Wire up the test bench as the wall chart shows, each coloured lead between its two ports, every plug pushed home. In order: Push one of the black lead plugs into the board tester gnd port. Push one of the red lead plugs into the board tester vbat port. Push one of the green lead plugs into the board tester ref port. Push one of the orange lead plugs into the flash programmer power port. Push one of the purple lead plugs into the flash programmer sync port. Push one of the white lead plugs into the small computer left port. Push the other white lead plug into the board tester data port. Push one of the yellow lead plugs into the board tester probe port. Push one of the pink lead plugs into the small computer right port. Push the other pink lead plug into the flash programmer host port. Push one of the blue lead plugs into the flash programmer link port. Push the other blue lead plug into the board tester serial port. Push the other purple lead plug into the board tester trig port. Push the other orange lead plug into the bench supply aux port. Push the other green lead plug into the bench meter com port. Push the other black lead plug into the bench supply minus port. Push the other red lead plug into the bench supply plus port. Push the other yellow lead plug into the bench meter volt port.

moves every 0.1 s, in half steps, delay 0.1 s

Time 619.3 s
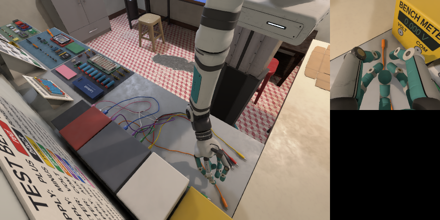C554 R542655283523562425429563531025t500471647i527491646m507510647r512483593l489497646e529514336

R523498453498502499500
R514498471498502499500
R506498487
hold
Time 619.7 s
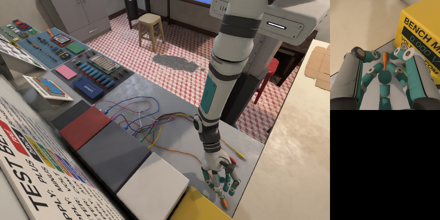C554 R546655273522561424430564531025t500471647i527491646m507510647r512483593l489497646e537515332

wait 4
R499498504
hold
hold
hold
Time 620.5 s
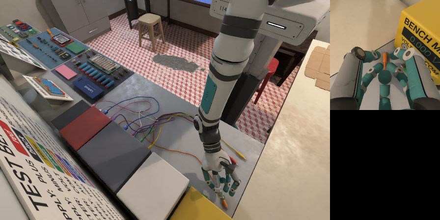C554 R546655273522561424430564531025t500471647i527491646m507510647r512483593l489497646e537515331

R501510498
R501524496
R503534492500498500500
R503534491
